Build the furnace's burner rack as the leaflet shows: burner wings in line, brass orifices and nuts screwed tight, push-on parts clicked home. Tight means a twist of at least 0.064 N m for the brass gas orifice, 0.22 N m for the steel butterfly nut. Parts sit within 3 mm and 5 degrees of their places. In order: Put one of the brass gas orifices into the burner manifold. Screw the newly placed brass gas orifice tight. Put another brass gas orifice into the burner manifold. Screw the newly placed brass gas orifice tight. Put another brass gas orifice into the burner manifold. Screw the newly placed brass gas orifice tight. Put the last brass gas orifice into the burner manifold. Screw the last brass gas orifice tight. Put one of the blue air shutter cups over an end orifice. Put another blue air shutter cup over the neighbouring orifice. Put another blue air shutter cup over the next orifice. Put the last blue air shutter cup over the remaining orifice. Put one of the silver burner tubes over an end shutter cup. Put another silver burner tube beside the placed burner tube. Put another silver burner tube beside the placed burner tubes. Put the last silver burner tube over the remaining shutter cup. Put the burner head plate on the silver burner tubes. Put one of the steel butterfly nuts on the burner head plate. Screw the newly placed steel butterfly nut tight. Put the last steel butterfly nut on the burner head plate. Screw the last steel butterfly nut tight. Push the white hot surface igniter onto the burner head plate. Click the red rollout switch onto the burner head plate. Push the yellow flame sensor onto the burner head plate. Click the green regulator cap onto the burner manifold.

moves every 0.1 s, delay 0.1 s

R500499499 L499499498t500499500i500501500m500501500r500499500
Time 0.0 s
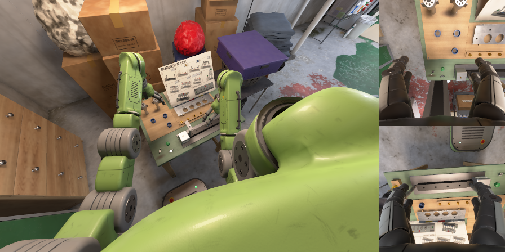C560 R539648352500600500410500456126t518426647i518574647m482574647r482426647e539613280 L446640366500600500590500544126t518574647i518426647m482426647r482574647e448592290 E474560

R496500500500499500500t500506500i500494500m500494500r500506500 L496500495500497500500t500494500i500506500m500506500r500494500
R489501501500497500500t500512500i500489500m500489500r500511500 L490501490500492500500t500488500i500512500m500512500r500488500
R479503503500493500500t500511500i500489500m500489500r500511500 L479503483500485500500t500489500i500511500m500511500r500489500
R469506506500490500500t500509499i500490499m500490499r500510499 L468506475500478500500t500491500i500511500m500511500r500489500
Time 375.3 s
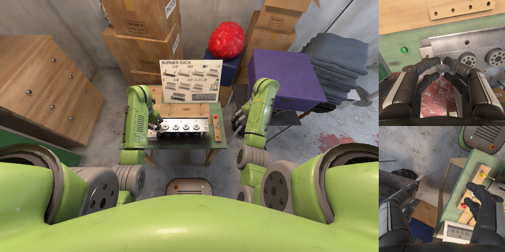C562 R582664353500600500406500466098t518443647i518556647m482556647r482443647e559620281 L451660339500600500598500483006t519511646i518490646m482488647r482511646e450609263 E500562

Li500499500
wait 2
Lr500497499e500505501
L499495499
L500486500
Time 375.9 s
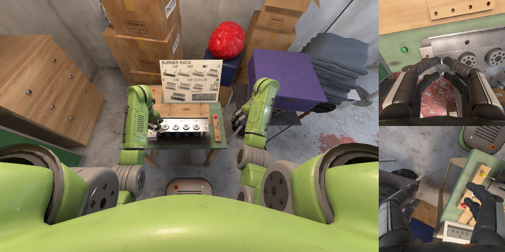C562 R582663353500600500406500465098t518443647i518556647m482556647r482443647e559620281 L451659339500600500598500483007t519511646i518489646m482488647r482511646e450610263 E500562

L500485500500488500500
L500493500500468500500r500499500
L499499499500453500500r500502501
L500500499500449500500r500503501
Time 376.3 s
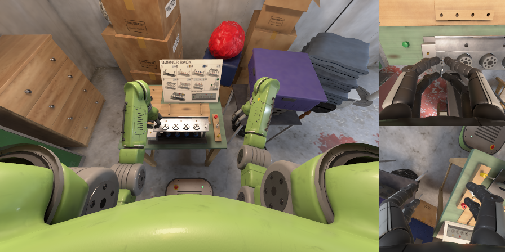C562 R582663353500600500406500465098t518443647i518556647m482556647r482443647e559619281 L451654340500600500599500515007t519511646i518489646m482488647r482509646e451611265 E500562

L500499499500449500500
L500499499500448500500
L500500499500449500500
L500500499500449500500e500503502
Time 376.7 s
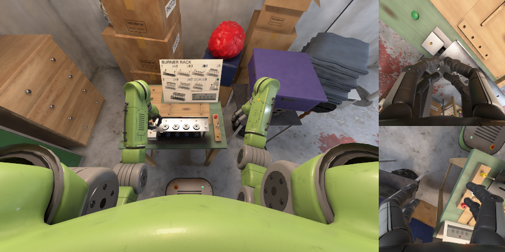C562 R582663352500600500406500465098t518443647i518556647m482556647r482443647e559619281 L451654340500600501559499581007t519511646i518489646m482488647r482511647e451616266 E500562

L500500499500449499500e500497500
L499500499500449499500
L499500498500448500500e500502502
L500499499500448500500e500500502
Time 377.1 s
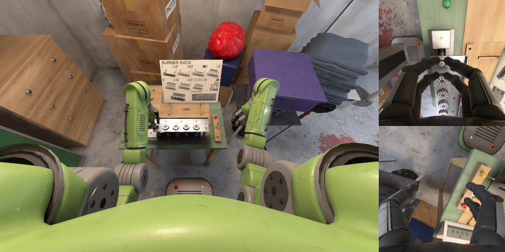C562 R582664352500600500406500466098t518443647i518556647m482556647r482443647e559620281 L451655340500600501485499599007t519511646i518489646m482488647r482511647e451617266 E500562

L500500499500449500500e500499501
L500500499500449499500e500499502
L500499499500449499500e500500502
L499499499500448500500e500500502
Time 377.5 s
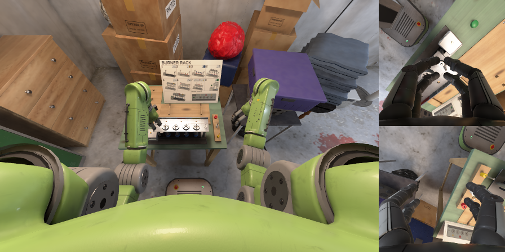C562 R582664352500600500406500466098t518443647i518556647m482556647r482443647e559620281 L451655339500600501420500560007t519511646i518489646m482488647r482511647e451617266 E500562

L499504499500456500500
L500513499500470500500e500507500
L500514499500495500500e500504499
Re500501501 L500507499500527500500e500496498
